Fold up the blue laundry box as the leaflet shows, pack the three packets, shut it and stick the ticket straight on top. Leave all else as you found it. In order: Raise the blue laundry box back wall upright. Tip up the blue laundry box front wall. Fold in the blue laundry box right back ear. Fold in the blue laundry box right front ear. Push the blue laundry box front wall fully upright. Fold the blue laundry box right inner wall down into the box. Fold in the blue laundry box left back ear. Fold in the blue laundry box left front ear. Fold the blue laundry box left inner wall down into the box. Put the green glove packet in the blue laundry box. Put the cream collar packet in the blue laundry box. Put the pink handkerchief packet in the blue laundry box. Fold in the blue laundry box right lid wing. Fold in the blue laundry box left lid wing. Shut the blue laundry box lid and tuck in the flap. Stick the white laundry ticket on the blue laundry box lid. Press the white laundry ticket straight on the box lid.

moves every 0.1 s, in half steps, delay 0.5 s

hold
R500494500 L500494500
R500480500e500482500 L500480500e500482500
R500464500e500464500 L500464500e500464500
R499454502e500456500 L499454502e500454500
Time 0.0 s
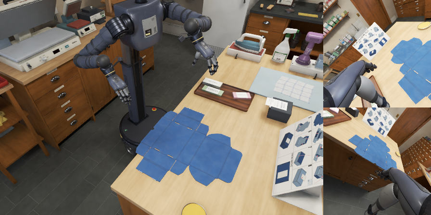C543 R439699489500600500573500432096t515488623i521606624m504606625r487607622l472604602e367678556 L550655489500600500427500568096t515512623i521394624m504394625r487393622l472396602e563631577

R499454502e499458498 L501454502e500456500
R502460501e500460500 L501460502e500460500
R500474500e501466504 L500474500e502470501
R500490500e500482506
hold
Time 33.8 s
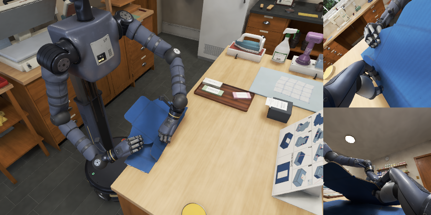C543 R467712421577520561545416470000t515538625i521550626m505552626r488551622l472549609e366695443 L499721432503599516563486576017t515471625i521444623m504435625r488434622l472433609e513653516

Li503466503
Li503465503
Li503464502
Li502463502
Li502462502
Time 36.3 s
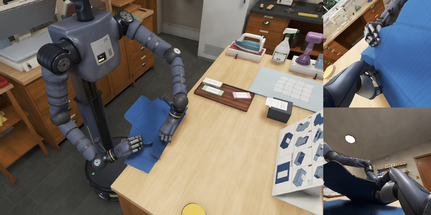C543 R466713421577521561546416471000t516538625i521550626m505551626r488551622l472549609e366695443 L500721432503599516563485576021t515471625i521436624m504435625r488434622l472433609e513653517

hold
Li503471502
R506502498
hold
hold
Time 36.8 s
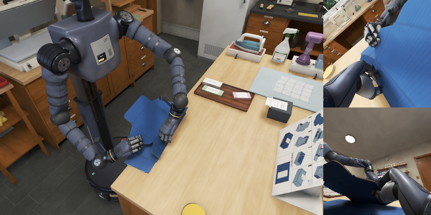C543 R466713421577521561546416471000t516538625i521550626m505551626r488551622l472549609e366695443 L500722432503599516563485576021t515471625i521436625m504435625r488434622l472433609e513653517

Li502472502
hold
hold
Ri499491497r500495497
Li503473503
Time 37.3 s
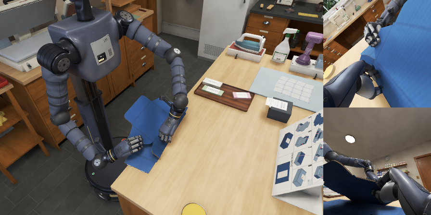C543 R466713421577521561546416471000t516538625i521550626m505551626r488551622l472549609e366695443 L500722432503599516563485576021t515471625i521436625m504435625r488434622l472433609e513653517

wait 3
R516488492506500510500 L496504498
R526474486515498519500 L503486493
R532470482517498523500 L512476485
R530474481516498521500 L524474482i502486499
R525480484513498518500 L538474500i501498499
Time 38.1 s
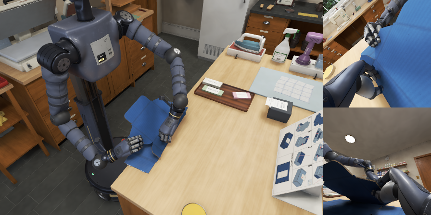C543 R466713421577521561546416471000t516537625i522550625m505551625r487550621l472549609e366695443 L500721432503599516563486576021t515471625i521437625m504435625r488434622l472433609e513653517

R517484489510500512500 L550476523i498516499
R510492496507500507500 L559484552i498522499
R504496500 L561490570i498519498e526486559
R504498500501500502500 L564492578
R503498498502500503500 L566492574i500504499
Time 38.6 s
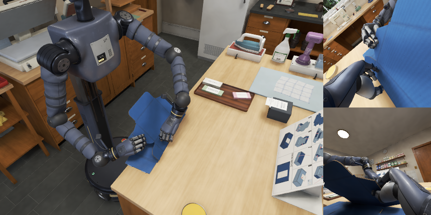C543 R471707418572525565558427463000t516537625i522550626m505551625r487550621l472549609e364694439 L503717430503598517564485576034t515471625i523411628m504435625r488434622l472433609e514650515

R503498498 L564494575i500502500
R505498497503500505500 L564492575
R507494493505500508500 L566490574
R512492490509500511500 L568492573e510482546
R515490490510500512500 L568492573
